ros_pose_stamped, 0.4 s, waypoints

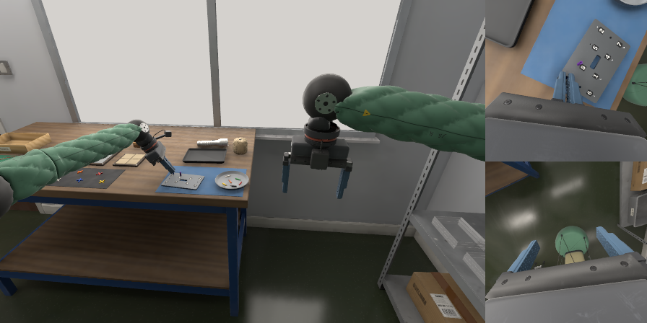R 639 -48 230, 0 0 -100, 0 -100 0, 110. L 980 485 29, 16 -47 -87, -94 -34 1, 4. Camera 154 21 552, 87 17 -47, 19 -98 0
right_pose: {position: {x: 0.6394, y: -0.0484, z: 0.2299}, orientation: {x: 1.000, y: 0.000, z: -0.001, w: 0.001}}
right_gripper: {position: 0.1100}
left_pose: {position: {x: 0.9802, y: 0.4853, z: 0.0288}, orientation: {x: 0.792, y: -0.554, z: 0.209, w: 0.151}}
left_gripper: {position: 0.0042}

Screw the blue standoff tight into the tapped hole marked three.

right_pose: {position: {x: 0.6396, y: -0.0486, z: 0.2298}, orientation: {x: 1.000, y: 0.000, z: -0.001, w: 0.001}}
left_pose: {position: {x: 0.9833, y: 0.4861, z: 0.0274}, orientation: {x: 0.551, y: -0.793, z: 0.148, w: 0.216}}
left_gripper: {position: 0.0003}
